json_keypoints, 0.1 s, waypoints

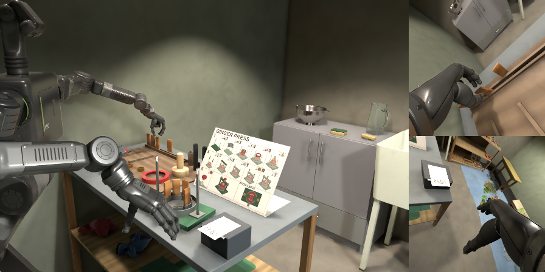R 400 -403 992, 0 0 -100, 99 -17 0, 96, tips 15 -12 123, 21 106 124, 4 106 125, -13 107 122, -28 104 102. L 409 697 921, -7 11 -99, -86 -50 1, 22, tips 15 -28 124, 24 -65 125, 6 -65 125, -10 -40 66, -21 -39 60. Base. Camera 435 -1117 1434, 13 95 -28, 99 -13 1
{"right": {"points": [400.4, -402.8, 1111.5, 343.2, -392.8, 991.6, 457.5, -412.5, 991.5], "thumb": [15.0, -12.0, 123.1], "index": [21.1, 105.6, 124.2], "middle": [4.0, 106.3, 125.3], "ring": [-12.5, 106.7, 121.6], "little": [-28.1, 104.4, 102.2]}, "left": {"points": [417.7, 683.8, 1040.0, 390.9, 686.0, 921.2, 427.2, 707.1, 920.8], "thumb": [14.8, -28.0, 124.2], "index": [23.8, -64.9, 125.3], "middle": [6.2, -65.1, 125.5], "ring": [-10.0, -40.1, 65.8], "little": [-21.5, -39.1, 59.7]}, "base": [0.0, 0.0, 0.000]}

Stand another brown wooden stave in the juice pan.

{"right": {"points": [400.3, -403.1, 1110.8, 342.9, -393.1, 991.0, 457.2, -412.8, 990.7], "thumb": [14.9, -12.0, 123.1]}, "left": {"points": [417.4, 705.6, 1034.4, 390.6, 707.5, 915.5, 425.1, 731.4, 915.6], "thumb": [14.9, -28.2, 124.2], "index": [23.8, -64.1, 125.3], "middle": [6.2, -64.2, 125.5], "ring": [-10.0, -40.1, 65.7], "little": [-21.1, -39.5, 58.2]}, "base": [-0.2, -0.3, 0.000]}
